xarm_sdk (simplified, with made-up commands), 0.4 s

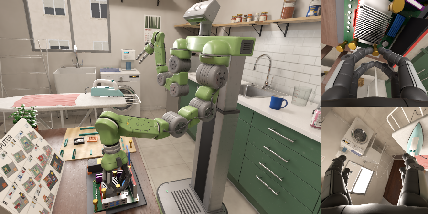R 222 -632 1230, 24 -75 -62, 74 56 -39, 126, tips 18 -74 147, 18 74 147, -18 74 147, -18 -74 147. L 543 384 838, -10 17 -98, -93 -38 3, 9, tips 20 14 146, 18 -11 146, -18 -6 144, -18 7 144. Base. Camera 582 984 1381, -29 -90 -34, -96 29 4
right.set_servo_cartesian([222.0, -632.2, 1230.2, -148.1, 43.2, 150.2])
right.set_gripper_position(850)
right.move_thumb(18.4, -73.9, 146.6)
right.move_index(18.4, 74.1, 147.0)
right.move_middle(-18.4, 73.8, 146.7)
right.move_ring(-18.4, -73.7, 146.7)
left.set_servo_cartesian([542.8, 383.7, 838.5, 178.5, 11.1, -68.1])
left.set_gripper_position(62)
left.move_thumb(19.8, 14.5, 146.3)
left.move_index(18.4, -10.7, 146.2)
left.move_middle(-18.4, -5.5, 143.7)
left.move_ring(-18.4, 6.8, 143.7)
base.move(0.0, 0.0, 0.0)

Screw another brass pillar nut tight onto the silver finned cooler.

right.set_servo_cartesian([222.2, -631.6, 1230.5, -147.9, 43.2, 150.3])
right.move_thumb(18.4, -73.8, 146.7)
right.move_middle(-18.4, 73.6, 146.7)
right.move_ring(-18.4, -73.6, 146.7)
left.set_servo_cartesian([554.9, 383.1, 838.8, 178.3, 10.9, -124.2])
left.set_gripper_position(0)
left.move_thumb(18.8, 5.5, 142.3)
left.move_index(16.4, 1.1, 141.3)
left.move_middle(-18.4, 0.8, 141.0)
left.move_ring(-18.4, 1.1, 141.0)
